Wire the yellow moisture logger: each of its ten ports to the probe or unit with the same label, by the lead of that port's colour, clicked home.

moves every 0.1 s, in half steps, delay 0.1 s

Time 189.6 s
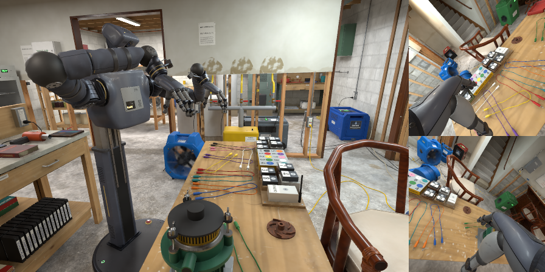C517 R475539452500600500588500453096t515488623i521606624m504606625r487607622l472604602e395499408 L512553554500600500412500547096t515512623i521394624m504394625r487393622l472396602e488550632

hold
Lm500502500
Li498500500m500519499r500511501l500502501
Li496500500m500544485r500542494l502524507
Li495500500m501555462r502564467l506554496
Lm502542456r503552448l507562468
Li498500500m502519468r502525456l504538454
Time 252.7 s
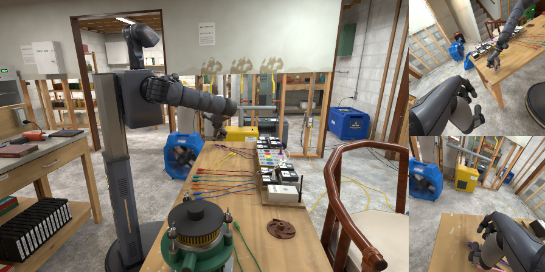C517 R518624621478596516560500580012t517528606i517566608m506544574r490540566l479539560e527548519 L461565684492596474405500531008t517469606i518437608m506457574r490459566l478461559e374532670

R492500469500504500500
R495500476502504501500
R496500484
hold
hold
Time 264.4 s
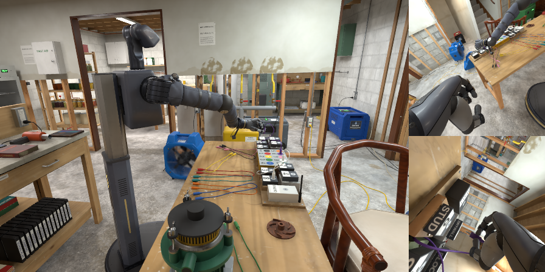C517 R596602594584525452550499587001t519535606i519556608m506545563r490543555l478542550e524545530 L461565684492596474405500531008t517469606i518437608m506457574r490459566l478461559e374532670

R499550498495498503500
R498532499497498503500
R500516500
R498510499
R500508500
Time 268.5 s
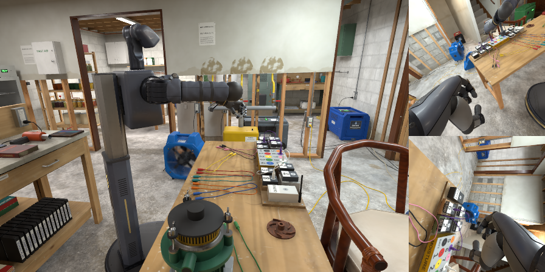C517 R553573575547570446576500565007t517531606i518563608m507543574r490539565l478539559e534528509 L461565684492596474405500531008t517469606i518437608m506457574r490459566l478461559e374532670

R434476404533534524500e509454417 Le500498500
R440488397533532522500r500501501e503444403
R445496397534530520500e493438394
R456500408530528517500e488458399
R467500426525524515500e484486410
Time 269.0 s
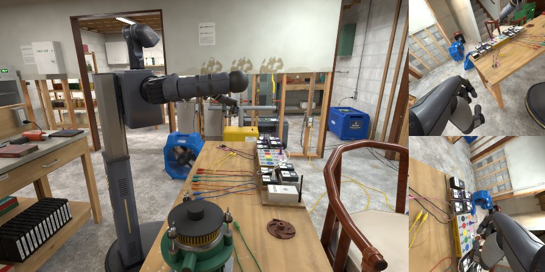C517 R537570551521589461590498544007t517531606i518563608m507543574r490540566l478539559e534516488 L461565684492596474405500531008t517469606i518437608m506457574r490459566l478461559e374532670

R482500455514514510500
R493502479505506504500
R499500496502504501500
hold
hold
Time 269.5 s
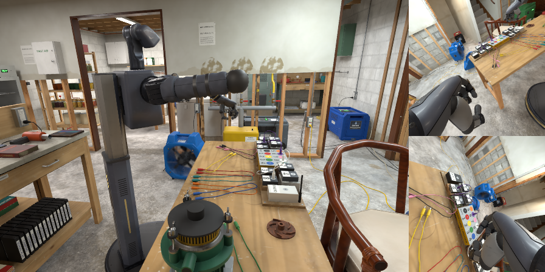C517 R533570543512594468594499535007t517531606i518563608m507543574r490540566l478539559e532515474 L461565684492596474405500531008t517469606i518437608m506457574r490459566l478461559e374532670

hold
R501500498
hold
hold
R499500504502496501500t500497500i500502499
R499500510504492501500
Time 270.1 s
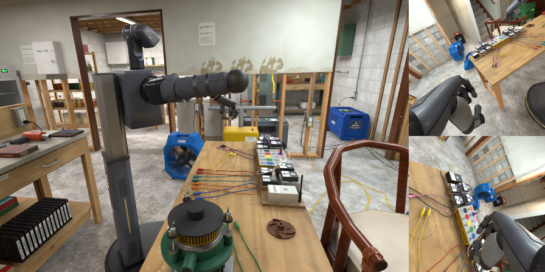C517 R533570543512594468594500535007t517531606i518563608m507543574r490540566l478539559e532515474 L461565684492596474405500531008t517469606i518437608m506457574r490459566l478461559e374532670

R500506523509482505500
R500514537514470508500i500501500
R500534552518460509500
R499554560521454512500
R500572565520450516500
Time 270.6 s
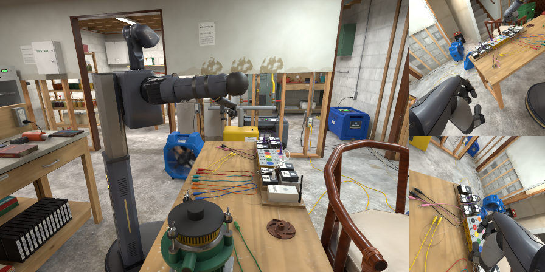C517 R533574552513597480584500555011t517528606i518566607m507544574r490540566l478539559e531518471 L461565684492596474405500531008t517469606i518437608m506457574r490459566l478461559e374532670

R500582565520450518500e497538495
R502586565519450520500
R501586567517450521500
R501586567514450525500
R501586567512450524500
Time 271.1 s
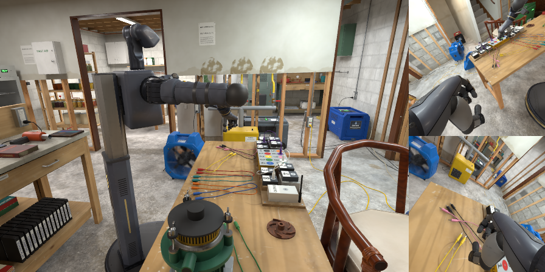C517 R533596571499600500549501587011t517528606i518566607m507544574r490540566l478539559e531529471 L461565684492596474405500531008t517469606i518437608m506457574r490459566l478461559e374532670

R503578561510456522500
R505570556507462519500
R504564551506466516500e496568563
R502560544504470516500e487582559
R500550529503476511500
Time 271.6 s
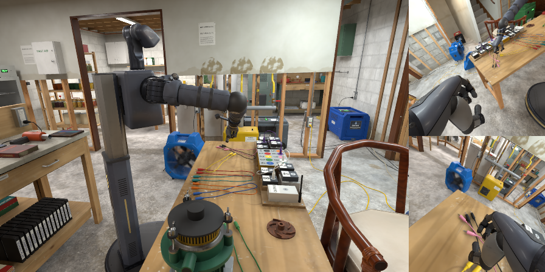C517 R533616587478598502511501599011t517528606i518566607m507544574r490540566l478539559e533540489 L461565684492596474405500531008t517469606i518437608m506457574r490459566l478461559e374532670

R499530516503488505500
R498512506
R500502500500498500500
hold
hold
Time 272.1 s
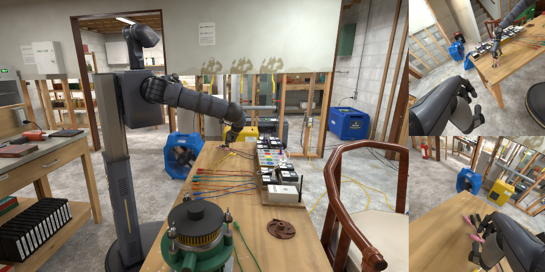C517 R532624592472596500500500600011t517528606i518566607m507544574r490540566l478539559e531550496 L461565684492596474405500531008t517469606i518437608m506457574r490459566l478461559e374532670

hold
R501506502
R502512507
R502518513
R505520518501502498500
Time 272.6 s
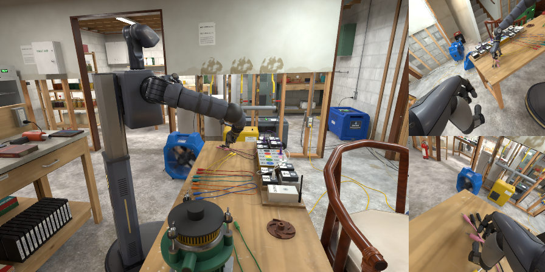C517 R533626593472596500499500600011t517528606i518566607m507544574r490540566l478539559e530551497 L461565684492596474405500531008t517469606i518437608m506457574r490459566l478461559e374532670

R504522516
R503524511
R503524503
R500522500
R500518500
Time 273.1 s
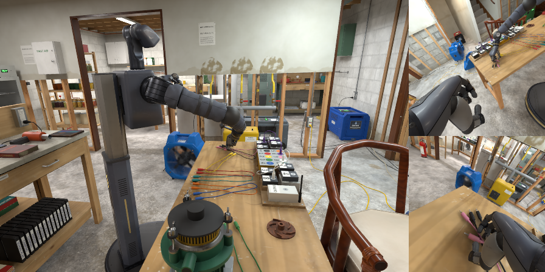C517 R534632596473596500500500600011t517528606i518566607m507544574r490540566l478539559e528555502 L461565684492596474405500531008t517469606i518437608m506457574r490459566l478461559e374532670

R500512500
hold
R501508498i499501502
hold
Ri499502503
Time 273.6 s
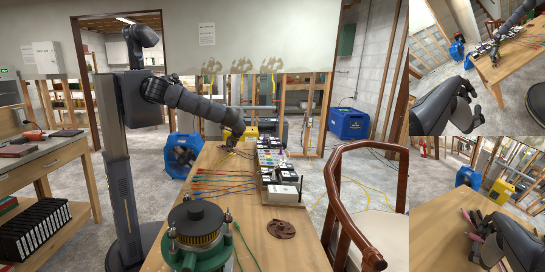C517 R534634596473596501500499600011t517528606i518564606m507544574r490540566l478539559e527557502 L460565684492596474405500531008t517469606i518437608m506457574r490459566l478461559e374532670

Rt500503501i499499503
R501506496t500504501i500497502
Rt500504500i500497501
Rt500504500i500496501
Ri500496501
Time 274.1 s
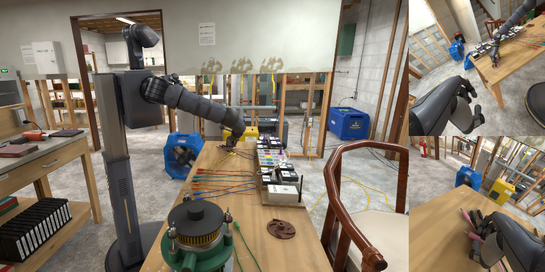C517 R533634596473596501500499600006t517532607i518561607m507544574r490540566l478539559e527557502 L460565684492596474405500531008t517469606i518437608m506457574r490459566l478461559e374532670

Ri500501501
Rt500503499
Rt501503497i501495498m500500499r500500499
Rt501508495i502489496m500500497r500500497l501500498
Rt502512492i503485492
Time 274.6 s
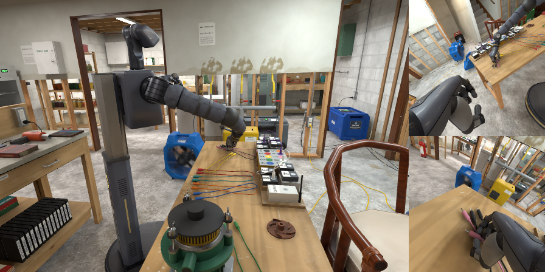C517 R534634596473596501500499600000t518536605i519559607m507544573r490540565l479539559e527557502 L461565684492596474405500531008t517469606i518437608m506457574r490459566l478461559e374532670

Rt501513494i502486493m500500497r500500497l501500497
Rm500500497r500500497
Rt501512494m500500497l500500498
Rt502513493i500487493m500500497r500500497l500500498
Ri499487493m500500497l500500498
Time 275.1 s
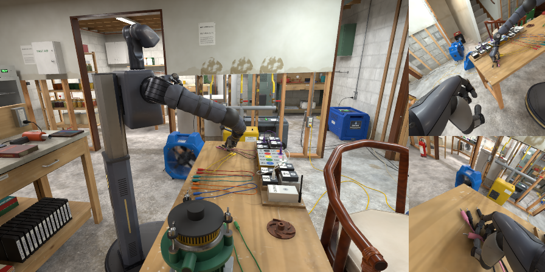C517 R534634596473596500500500600000t516537605i522557607m507544568r490540561l479540555e527557502 L461565684492596474405500531008t517469606i518437608m506457574r490459566l478461559e374532670

hold
Ri502486493m500500497r500501497l500501498
hold
hold
R501498498t503514492i502486492m500501498r499501499l500501498
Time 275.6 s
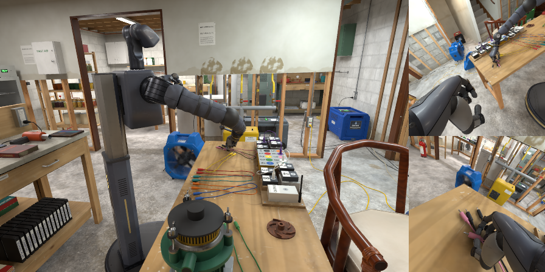C517 R534634596473596501500500600000t517536606i520557607m507544564r490541557l478541552e527557502 L461565684492596474405500531008t517469606i518437608m506457574r490459566l478461559e374532670

R499490496
R498468485500502494500
R496444470499502487500t502515492r500501499e524440453
R494426440499504475500
R494416413498506464500
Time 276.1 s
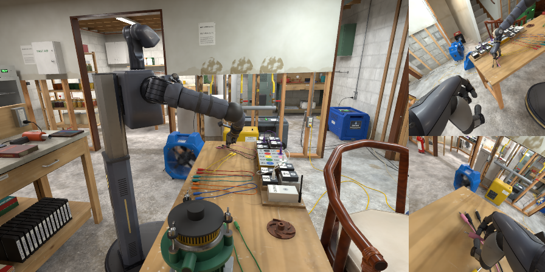C517 R534623588484599500502500600000t517536606i519557607m507545563r490542556l478541551e532544492 L461565684492596474405500531008t517469606i518437608m506457574r490459566l478461559e374532670

R498414399499506460500
R508416394498506456500
R527416393497506453500
R546416399495508453500
R563424406494508450500
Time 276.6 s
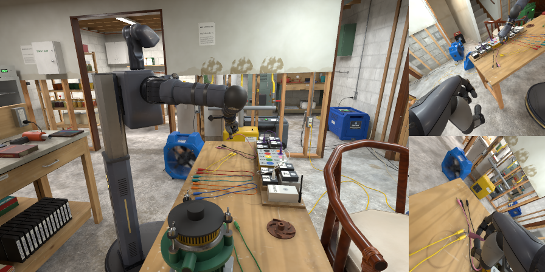C517 R539602563522597500508499600000t517536606i519557607m507545563r490542556l478541551e530529466 L461565684492596474405500531008t517469606i518437608m506457574r490459566l478461559e374532670

R576436416494508450500
R586458427493508452500
R591480437493508452500
R599494445494508450500
R603502453494508450500
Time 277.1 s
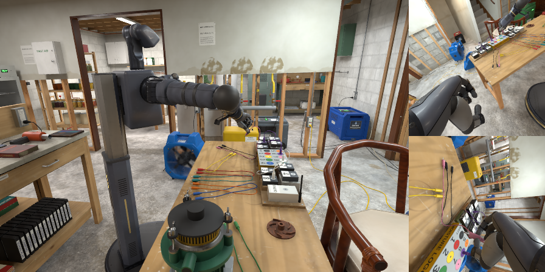C517 R563588542564577492515498599000t517536606i519557607m507545563r490542556l478541551e519527447 L461565684492596474405500531008t517469606i518437608m506457574r490459566l478461559e374532670

R605506460492506450500
R608508467492506450500e508522515
R604516472493506452500e516524525
R598524476492506456500
R577534485494506465500
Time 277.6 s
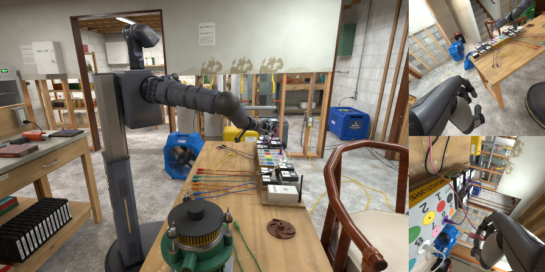C517 R593590531590540483520497598000t517536606i519557607m507545563r490542556l478541551e520533448 L461565684492596474405500531008t517469606i518437608m506457574r490459566l478461559e374532670

R552542492496504476500
R526534497498502487500
R508518500
R500508500
hold
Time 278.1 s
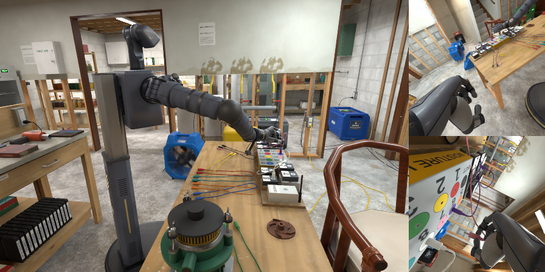C517 R603597530595525480522497598000t517536606i519557607m507545563r490542556l478541551e523541455 L461565684492596474405500531008t517469606i518437608m506457574r490459566l478461559e374532670

hold
R500502500
R500510500
R500522500
R500542500
R500558500
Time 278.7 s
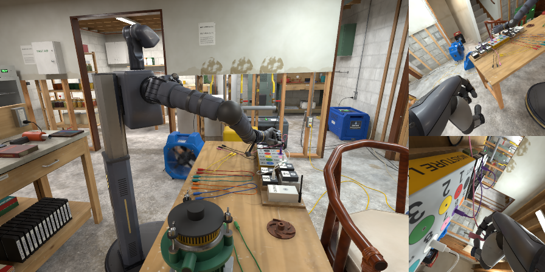C517 R603600530595525480522497598000t517536606i519557607m507545563r490542556l478541551e523543456 L461565684492596474405500531008t517469606i518437608m506457574r490459566l478461559e374532670

R500552500
R500532500
R500518500
R501510498
R500508500
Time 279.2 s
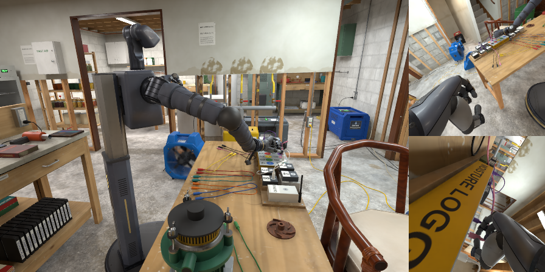C517 R603611530595525479522497597000t517536606i519557607m507545563r490542556l478541551e523549460 L461565684492596474405500531008t517469606i518437608m506457574r490459566l478461559e374532670

R500510500
R500508500
hold
hold
R501510496t504517489i504483489r500501500
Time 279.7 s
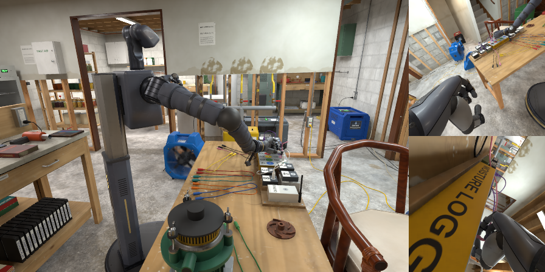C517 R603612530595525480522497598000t516536606i519557607m507545563r490542556l478541551e523550460 L460565684492596474405500531008t517469606i518437608m506457574r490459566l478461559e374532670

R502514494t505524483i505477483
R500518494t506525483i506476482e501500504
R497520495
R497524495499498502500
R497530495
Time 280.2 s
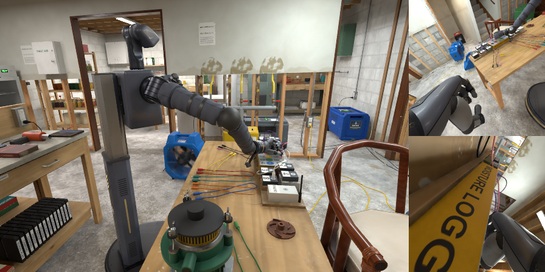C517 R603614529595524480522496597000t516537605i519557607m507545563r490543556l478541551e523550461 L460565684492596474405500531008t517469606i518437608m506457574r490459566l478461559e374532670

R497530495
R497526495
hold
hold
R499514498
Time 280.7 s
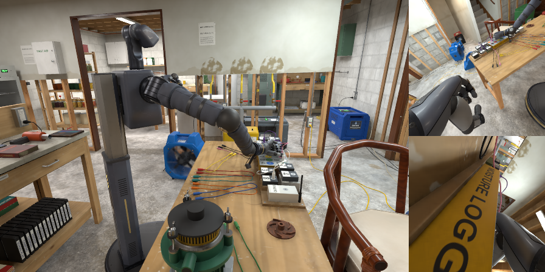C517 R603615529595524480521495598000t515538605i518557608m507545563r490543556l478541551e523551462 L460565684492596474405500531008t517469606i518437608m506457574r490459566l478461559e374532670

R501506498
R500504500
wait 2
R501502498t504519487i505481487
R501500498500500500500t501507496i501492496
R496494499t500499500i500501500
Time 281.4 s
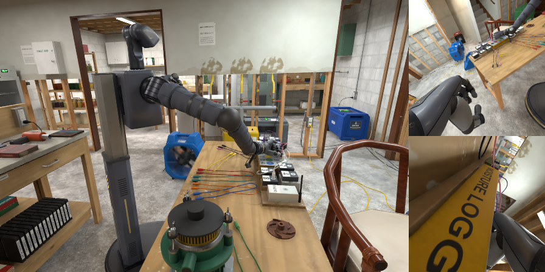C517 R603615529595526480521496598000t516537606i518557608m507545563r490543556l478541551e523550461 L461565684492596474405500531008t517469606i518437608m506457574r490459566l478461559e374532670

R490486499t500498500i500502500
R480462505t500497500i500503500
R466440509501502502500t500496501i500503499
R446426516503504511500t500496500i499504500m500499505r500498503l500499504e495452465
R431416524504506522500t501498500m500498507r500497504l500499503
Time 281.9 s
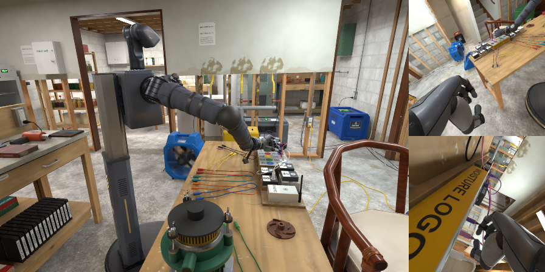C517 R599607530594526480522496598004t516533606i518560608m507545563r490543556l478541551e522546457 L461565684492596474405500531008t517469606i518437608m506457574r490459566l478461559e374532670

R415426534507510533500t501499500m500498508r500498506l501498506
R404442543513514543500m500500506l500500503
R398464550513516548500m500501504r500500503l500500503
R397482555515516550500m500501503r500500502l500500502e522482531
R401492561517514551500r500500502
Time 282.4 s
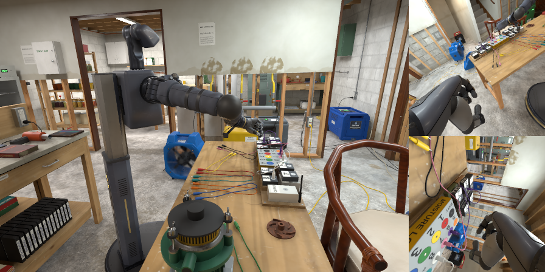C517 R571591541575561475534497594007t517531606i518563608m507543573r490540563l478540557e524535455 L461565684492596474405500531008t517469606i518437608m506457574r490459566l478461559e374532670

R406494565519516549500r500500502
R410498568522516548500r500500502l501500501
R413504571522516546500
R418520576522514546500e519518557
R422540582524514546500l500499501e514530560
